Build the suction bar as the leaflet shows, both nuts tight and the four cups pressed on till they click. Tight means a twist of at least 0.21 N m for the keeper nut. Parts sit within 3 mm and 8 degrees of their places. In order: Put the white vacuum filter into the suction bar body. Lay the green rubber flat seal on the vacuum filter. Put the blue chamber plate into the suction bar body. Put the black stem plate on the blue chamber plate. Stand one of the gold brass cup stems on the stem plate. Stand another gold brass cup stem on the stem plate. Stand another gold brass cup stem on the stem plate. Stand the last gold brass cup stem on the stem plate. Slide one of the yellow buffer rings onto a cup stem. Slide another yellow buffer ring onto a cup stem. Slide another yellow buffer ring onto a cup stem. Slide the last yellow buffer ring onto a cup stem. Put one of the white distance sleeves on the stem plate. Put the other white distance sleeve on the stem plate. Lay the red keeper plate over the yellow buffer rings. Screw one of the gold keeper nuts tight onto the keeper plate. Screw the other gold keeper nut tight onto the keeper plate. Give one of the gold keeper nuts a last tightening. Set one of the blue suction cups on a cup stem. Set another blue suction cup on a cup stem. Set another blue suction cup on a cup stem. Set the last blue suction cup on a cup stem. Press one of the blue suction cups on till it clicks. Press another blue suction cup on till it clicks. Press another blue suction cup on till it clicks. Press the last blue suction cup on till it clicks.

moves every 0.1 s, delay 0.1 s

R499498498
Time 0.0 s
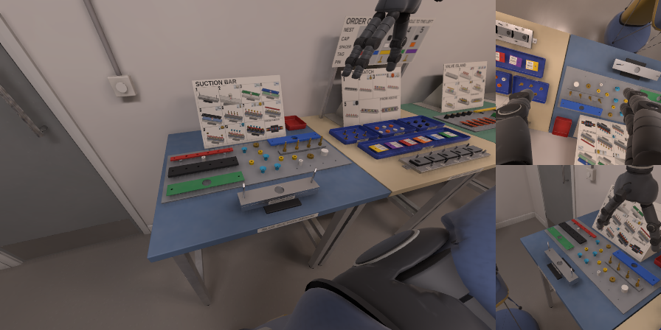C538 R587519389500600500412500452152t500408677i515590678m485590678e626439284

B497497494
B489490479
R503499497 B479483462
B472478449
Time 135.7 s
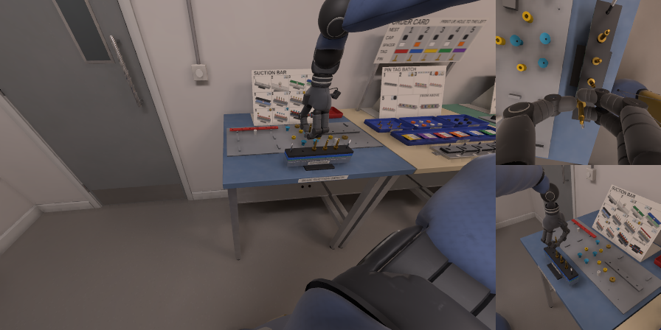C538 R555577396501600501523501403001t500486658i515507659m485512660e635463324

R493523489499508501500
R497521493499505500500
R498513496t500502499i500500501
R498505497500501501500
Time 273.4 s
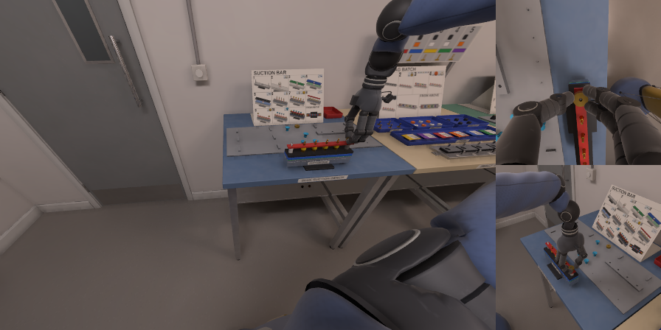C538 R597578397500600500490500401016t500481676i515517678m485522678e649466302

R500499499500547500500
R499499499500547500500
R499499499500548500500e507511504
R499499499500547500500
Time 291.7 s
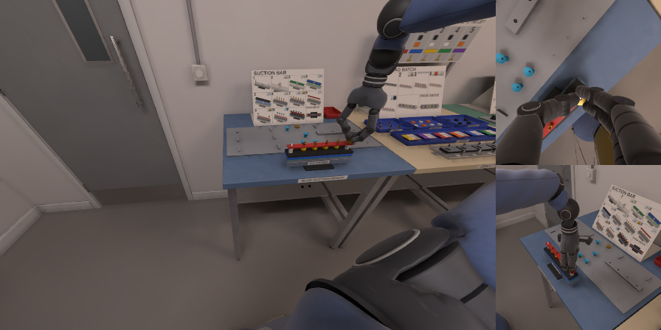C538 R597577398500600500570500429000t500491673i515504674m485519677e647464301

hold
hold
R499500500500504500500
R499500500500507500500
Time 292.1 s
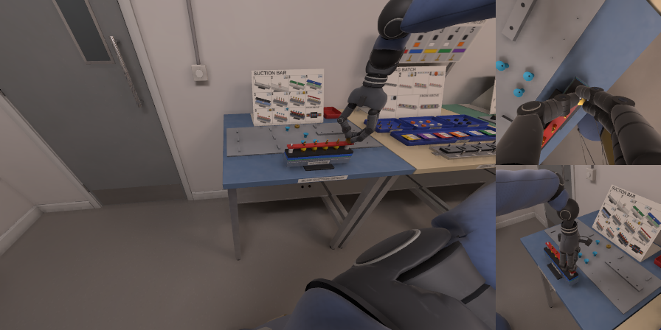C538 R597577398500600501565501424000t500491673i515504673m485518677e648464301

R500500499500505500500
R500500499
hold
hold
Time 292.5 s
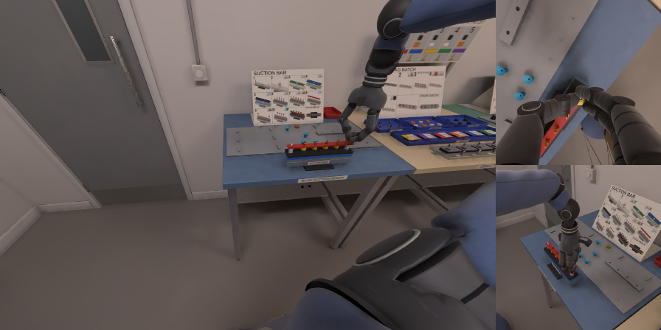C538 R597577398500600500560500420000t500491673i515504673m485519677e648465302

R500500499501505500500t500510495i500497499m500486495
R500500499501508500500
hold
R500500500500502499500t500511495
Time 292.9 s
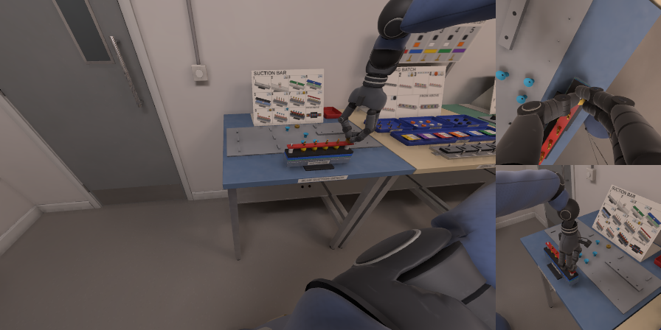C538 R597577398500600501555501416000t500491673i515504673m485519677e649465302

Rm500485495
hold
R500500499501501500500i500497498
R500500499501504500500
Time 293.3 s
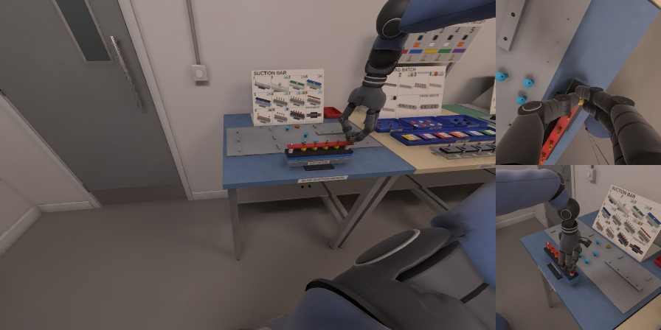C538 R597577398500600500554500416000t500491673i515504673m485519677e648465302

R500500499501507500500
hold
hold
hold
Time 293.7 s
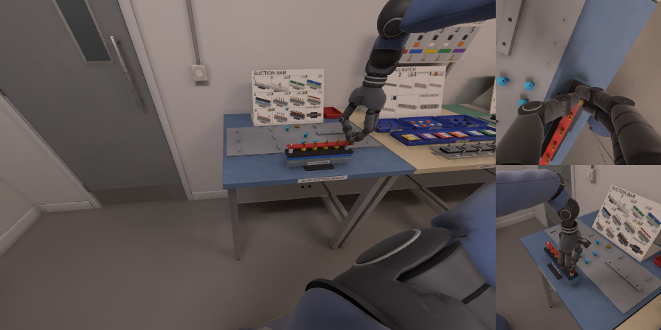C538 R597577398500600501549500413000t500491673i515504673m485519677e649466302

R500500500500505500500t500513493i500495498m500483494
R500500500501508500500i500494497m500483493
R500500500501506500500t500514492
Rm500482493
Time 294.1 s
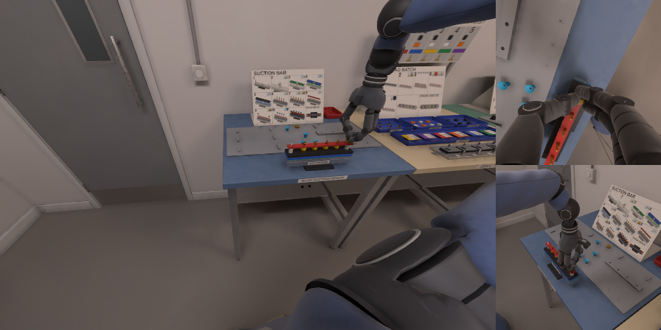C538 R597577398500600500543500410000t500491673i515503673m485519677e649466302

hold
hold
R500500500501504499500
R500500500501507499500
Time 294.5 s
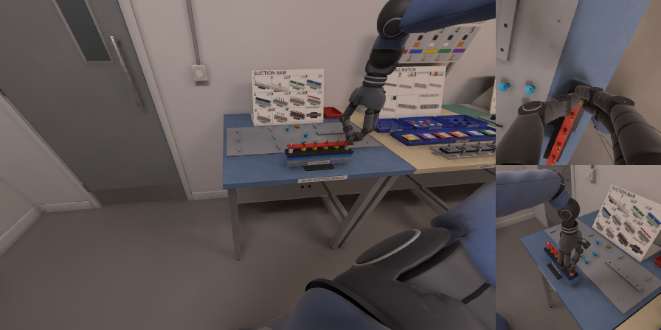C538 R597577398500600500541500409000t500492673i515503673m485519677e649466303

R500501500501506500500
Rt500513493
R501500500
hold
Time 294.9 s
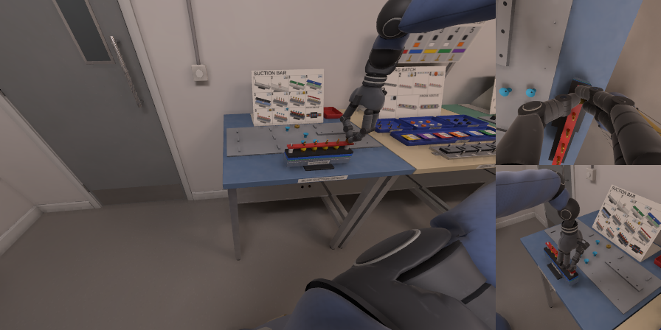C538 R597577398500600500535500406000t500492672i515503673m485519677e649467303

hold
R501500500501504499500
R501500500501507499500
R501501500501506500500
hold
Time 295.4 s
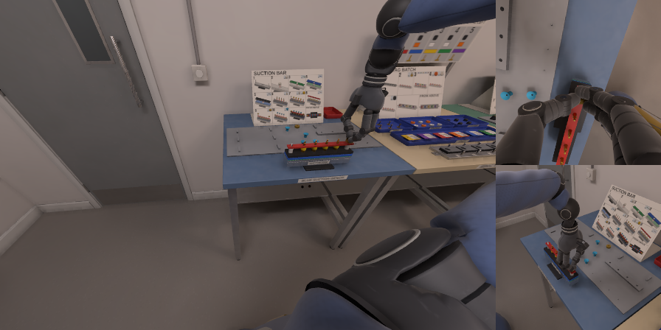C538 R597577398500600500530500404000t500492672i515503673m485519677e649467303

hold
R499499499500500500500
hold
hold
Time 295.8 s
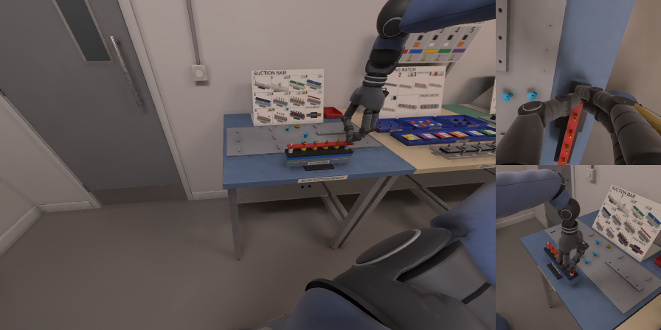C538 R597577398500600500529500404000t500492672i515503673m485519677e650467303

hold
R499498498500500500500
hold
hold
hold
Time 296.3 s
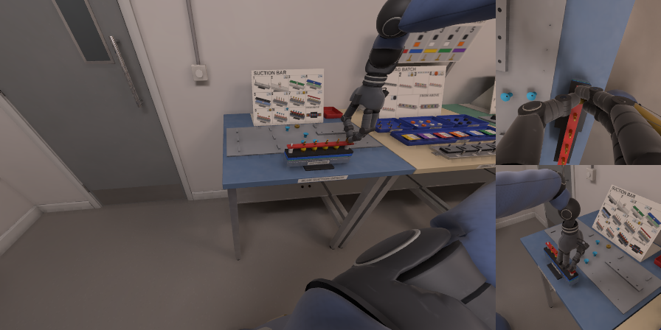C538 R597577397500600499529499404000t500492672i515503673m485519677e649467303

hold
R500499499501500500500t500510495i500498499m500485494
R500500500t500498499i500508502m500494497
R500500500501500500500t500485503i500519504m500504500
Rt500482505i500521505m500507501
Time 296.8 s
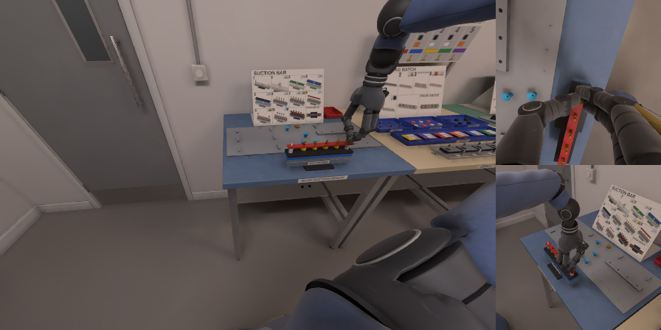C538 R597577398500600500529500404000t500491672i515505673m485519677e650467303

Rt500485504i500519505m500507501
Ri500518505
Ri500517504m500501500
Ri500511503
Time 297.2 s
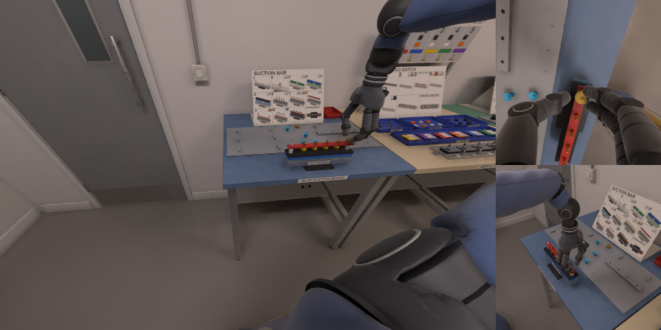C538 R597577398500600500529500404030t500473677i515525678m485526678e650467303

Ri500499500
Ri500495499
hold
hold
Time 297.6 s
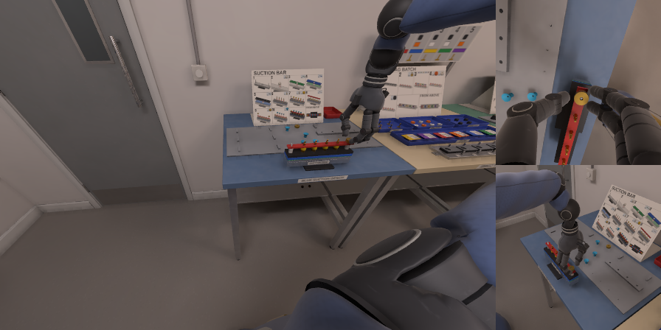C538 R597577398500600500529500404031t500473677i515528679m485526678e650467302

hold
hold
R499499497
R499500495
R499501496
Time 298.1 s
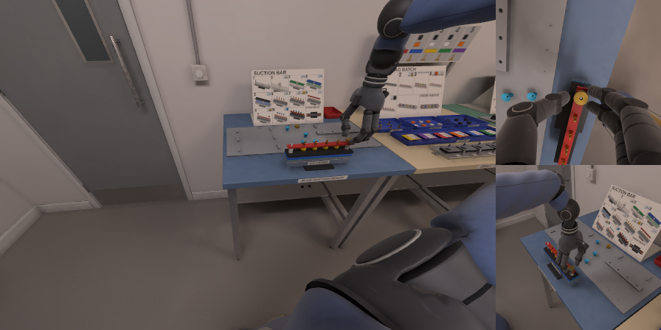C538 R597577397500600501529500404030t500473677i515526678m485526678e650467302

R499502498
R499502499
hold
R500499498
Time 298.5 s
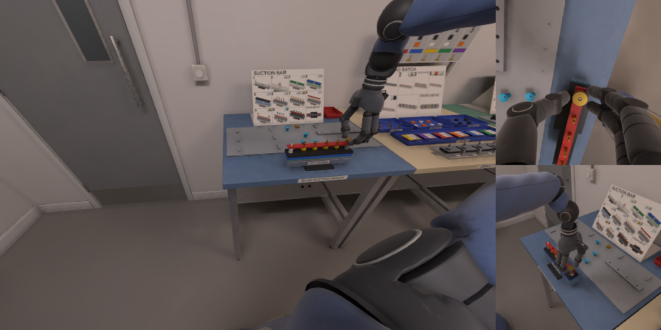C538 R597579397500600500529500404030t500473677i515526678m485526678e651468302

hold
hold
hold
R499498499t500505500i500495500m500495500
R499498499499501500500
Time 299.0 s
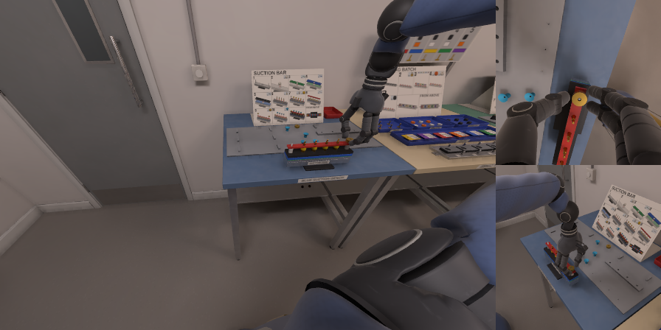C538 R597579397500600501529500404030t500473677i515526678m485526678e651468302

R499498499t500505500i500495500m500495500
R499498499500500500500t500505500i500495500m500495500
Rt500505500i500495500m500500499
Rt500501500i500495500m500501500
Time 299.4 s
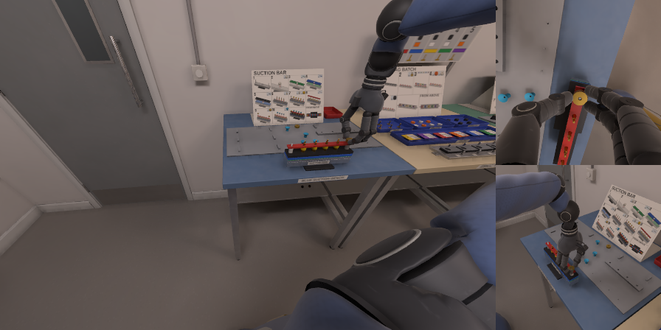C538 R597579397500600500528500404019t500479677i515520678m485521678e650468303

Rt500501500i500499500m500499500
Rt500508497i500495498m500493498
Rt500512495i500493497m500490497
Rt500511496
Rt500512495i500492497m500491497
Rt500513495i500491497m500490497
Rt500515494i500490496m500489496
Rt500517493i500488495m500487496
Rt500518492i500487495m500486495
hold
R500498498500505499500
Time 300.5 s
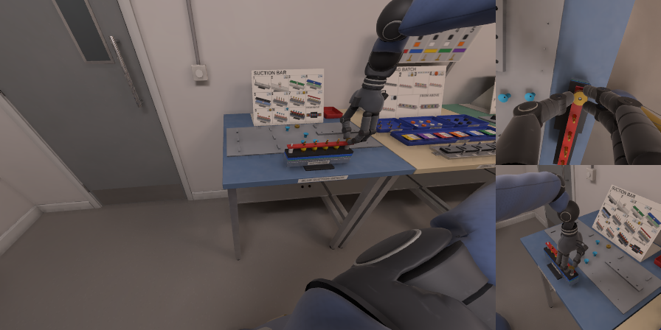C538 R597579397500600500528500404014t500481676i515517678m485519678e650468303

R500498498500509499500e496495501
R500498498500507500500
R500498498e498498500
hold
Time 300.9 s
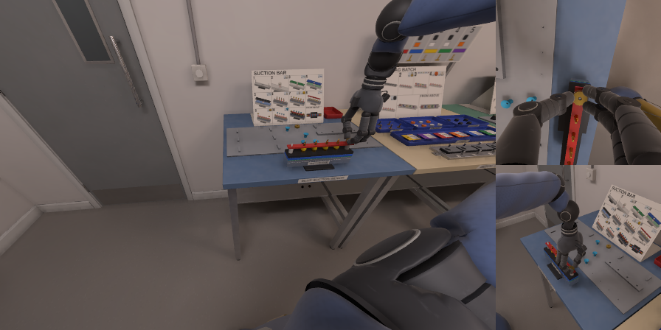C538 R597579397500600500519500402014t500481676i515516677m485519678e649466302

hold
R500498498500504500500
R500498498500507500500
R500498498500506500500
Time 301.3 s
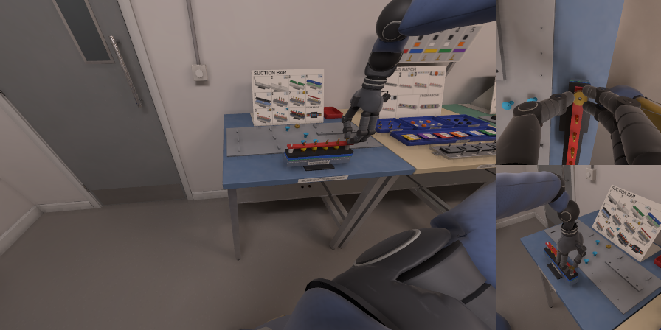C538 R597579397500600500515500401013t500482676i515516677m485519678e649466302

hold
hold
R499499498500504500500t500520492i500488495m500486495
R499499498500507500500t500521491i500486494m500484494
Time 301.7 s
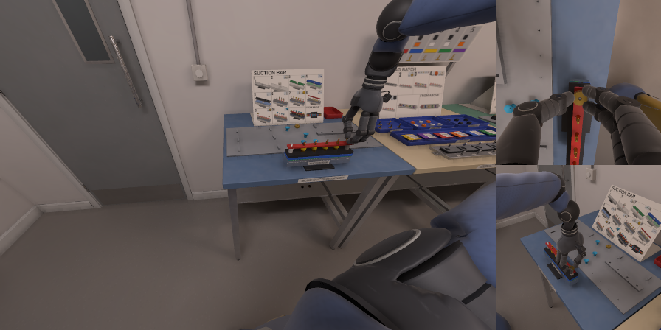C538 R597579397500600500511500401013t500482676i515516677m485519678e649466302

R499499498500506500500
R499499498
hold
hold
R499499498500504499500
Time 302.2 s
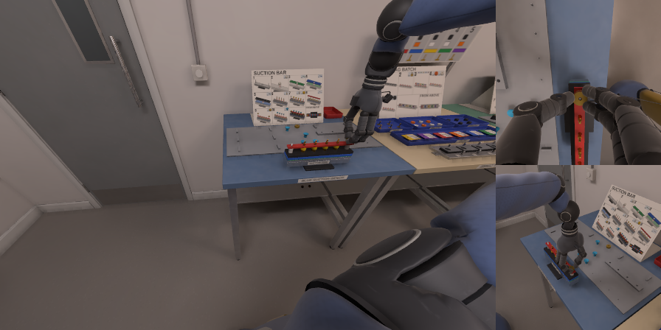C538 R597579397500600500505500400013t500482676i515515677m485519678e650467302

R499499498500507499500
R499499498500506500500
hold
hold
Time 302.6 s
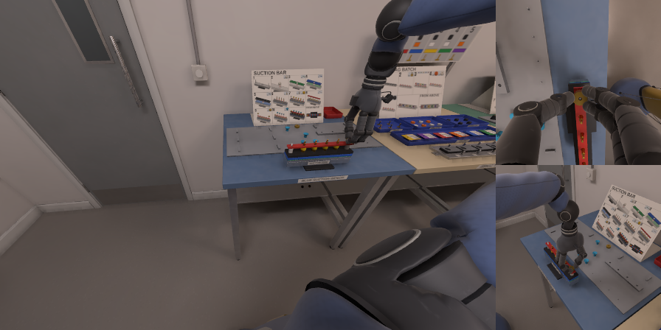C538 R597579397501600500499500400013t500482676i515515677m485519678e650467302

R499499498500505500500t500523489i500486494m500482493
R499499498500508500500t500524489i500485494m500481493
Rt500524488m500481492
hold
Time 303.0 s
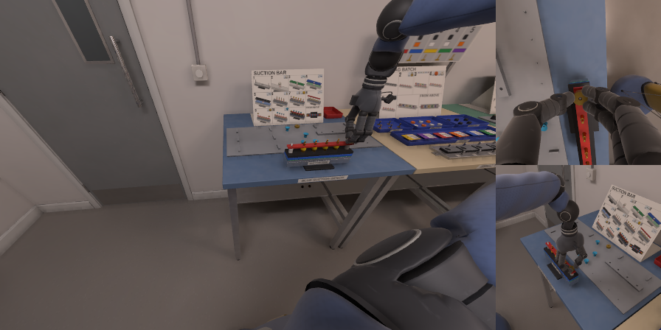C538 R597578397500600500493500400012t500482676i515515677m485519678e650468302

hold
Rt500514494m500485494
R499503499499502500500
R499503499499505500500t500515493i500486494m500484494e498499502
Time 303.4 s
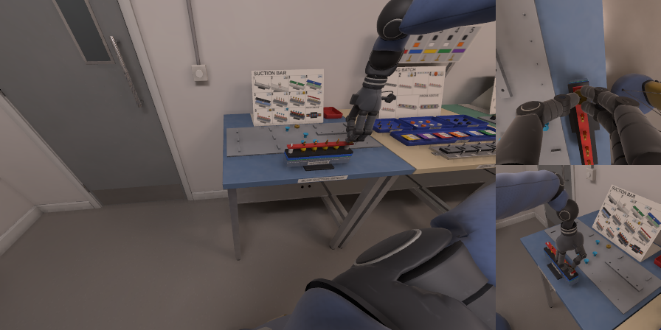C538 R597578397501600500492500400002t500490672i515513676m485516676e650467303

R499503499500507500500e496496501
R499503499500506500500
hold
hold
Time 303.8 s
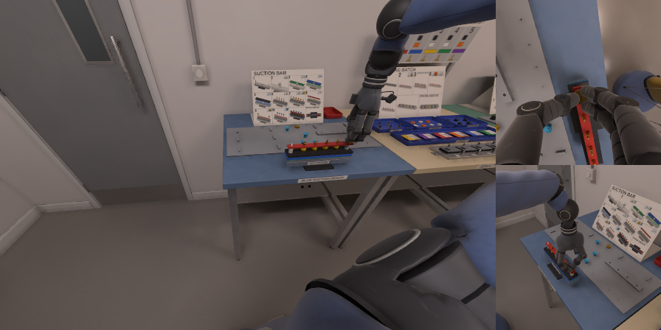C538 R597578397501600500485500401002t500490672i515513677m485516677e649465302

R499503499500504500500
R499503499500508500500
hold
hold
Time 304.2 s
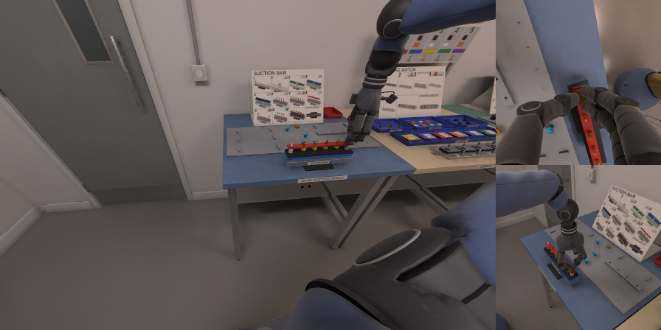C538 R597578397501600500479500402002t500490673i515513677m485516677e649466302

hold
R499502499t500513494i500488494m500486494
R499500499t500502499i500497498m500494498
R499499499t500489503i500507501m500504501
Rt500484504i500511502m500508502
R499498499t500482504i500512502m500509501
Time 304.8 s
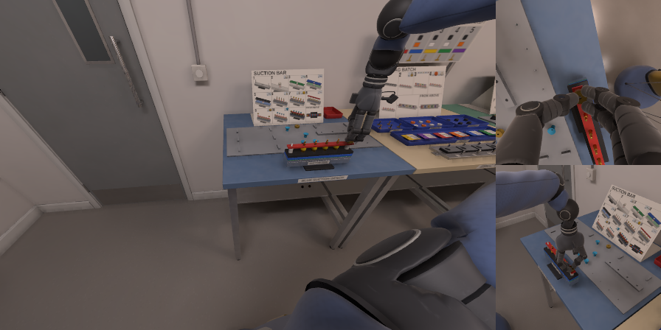C538 R597577397501600500478500402007t500487673i515516677m485518677e649466302

R499496499t500487503i500506501m500506501
R498489501t500495501i500504500m500504500
R497485504t500499500m500502500
R493486514500498500500t500501500
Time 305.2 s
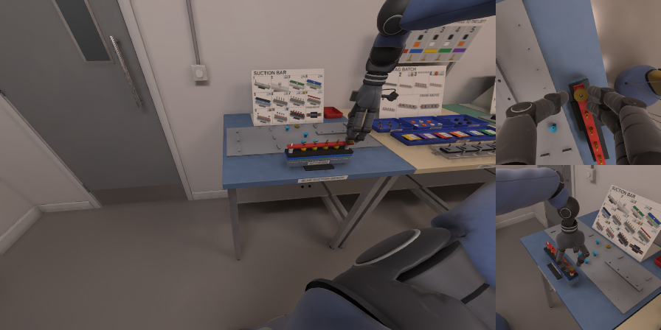C538 R597575398501600500478500403032t500471677i515525678m485526678e648465302

R489490525500497500500
R485499535500496500500t500501500
R482506541500494500500
R481510544500494500500e475501543
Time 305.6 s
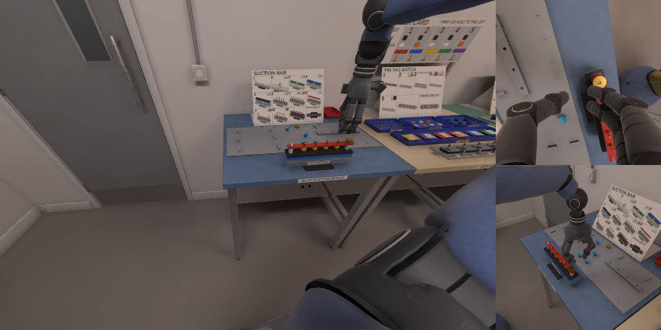C538 R591573410501600499483499402031t500472677i515526678m485526678e641462311

R481511544501494500500e474502542
R481511544502494501500e475504541
R481511544502494501500e474506541
R481512544501494500500
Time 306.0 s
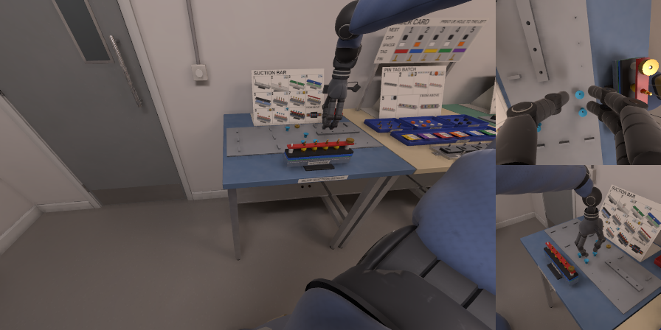C539 R583579429501600499492499400031t500472677i515526678m485526678e628461329

R481512545501494500500
R481511545502494500500
R481511545502494501500
R481511544502494501500
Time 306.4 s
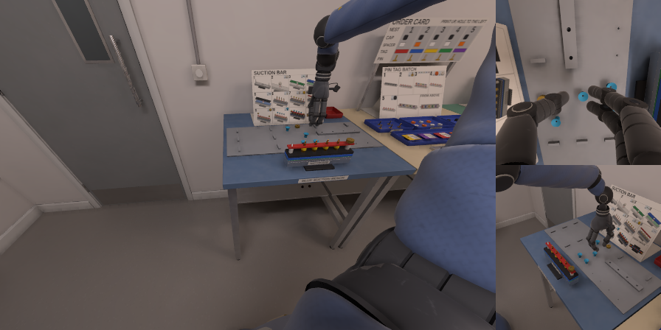C539 R575585449501600498501498400031t500472677i515526678m485526678e613463346

R483510541502494500500e477524537
R485510535502495500500e483526532
R489510528502496501500e483519525
R492508517e487512517
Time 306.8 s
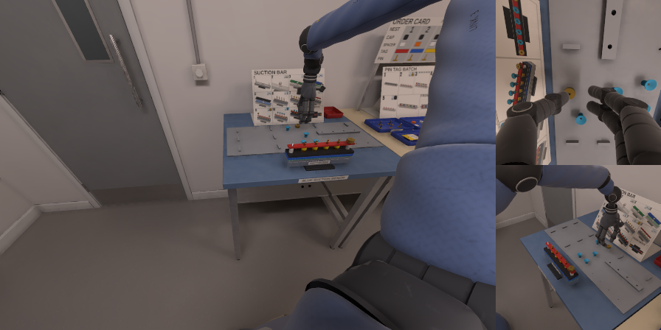C539 R568590466500600499509498400031t500472677i515526678m485526678e601470361

R495506508501498500500e494510512
R498503502
R499500500501500500500
hold
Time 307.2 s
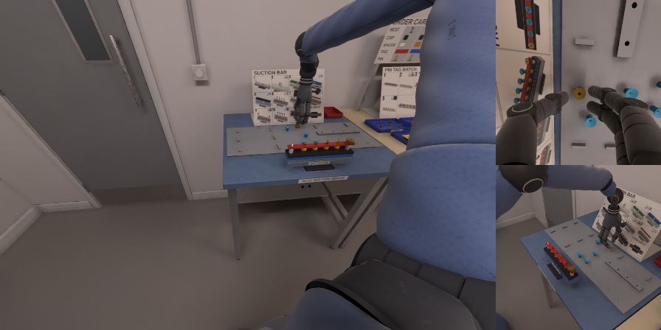C539 R566594470500600499511499401031t500472677i515526678m485526678e597473365

hold
hold
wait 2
R499500497
R499503496501500500500
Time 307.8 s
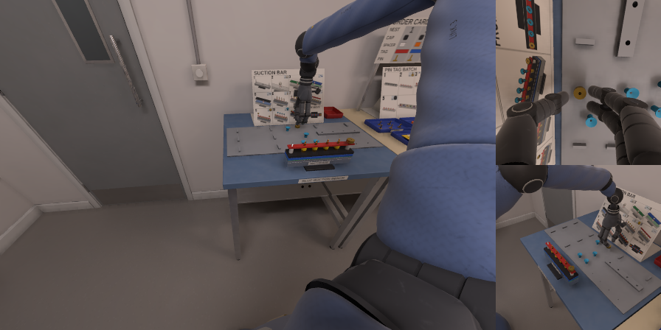C539 R566594470500600500511500401031t500472677i515526678m485526678e598473365

R499508497
R500511498
R500511498
R500508499
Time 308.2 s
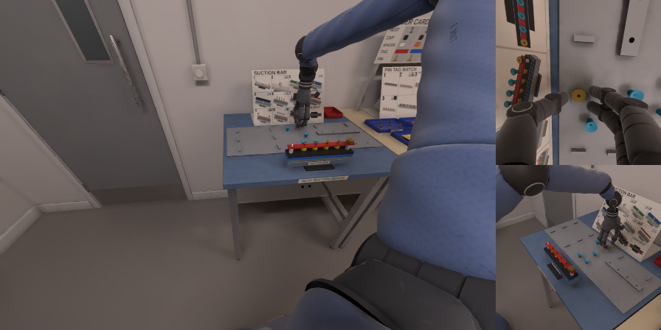C539 R566598469500600500511500401031t500472677i515526678m485526678e599475366

R499504499
R499501498
hold
R500499498
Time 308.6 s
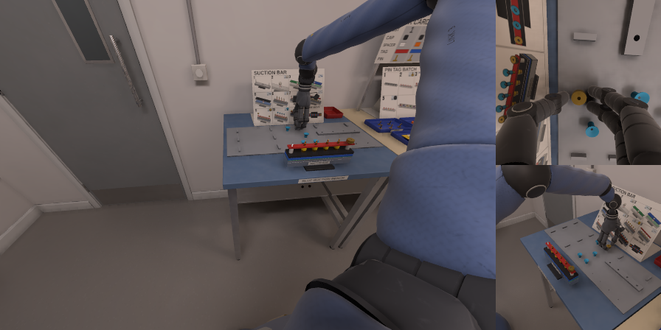C539 R566600469500600500511500401031t500472677i515526678m485526678e600476366

hold
hold
Rt500505500i500496500m500496500
Rt500506500i500495500m500495500
Rt500506500i500495500m500495500
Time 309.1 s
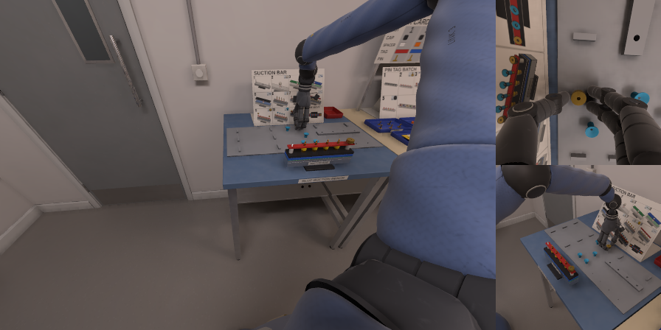C539 R566600469500600500511500401027t500475677i515524678m485525678e600476366

Rt500506500i500495500m500495500
Rt500506500i500495500m500495500
Rt500501500i500495500m500499500
Rt500503498i500498499m500498499
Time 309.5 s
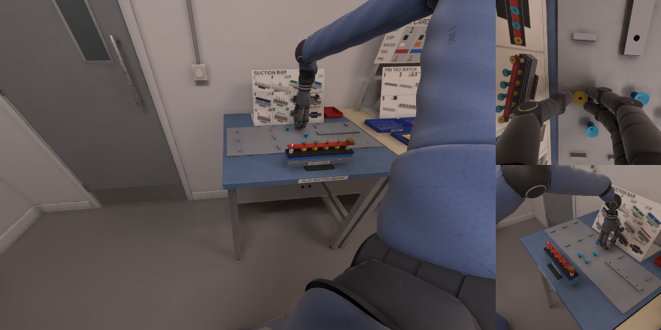C539 R566600469500600500511500401018t500480678i515520679m485520679e600476366

Rt500506497i500497498m500496498
Rt500508497i500496498m500495498
Rt500506498m500497499
Rm500497499
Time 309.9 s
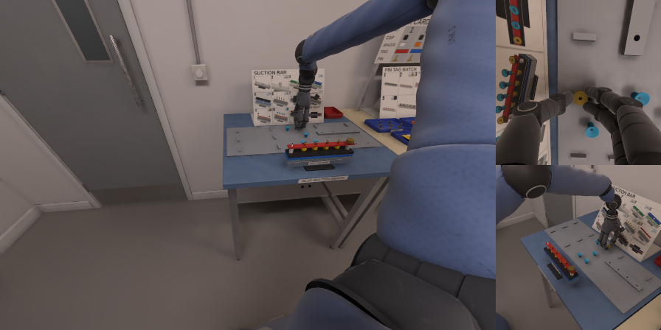C539 R566600469500600500511500401016t500481676i515519678m485519678e600476366

hold
hold
R499494499
R499490497500499500500
R498485492500494500500
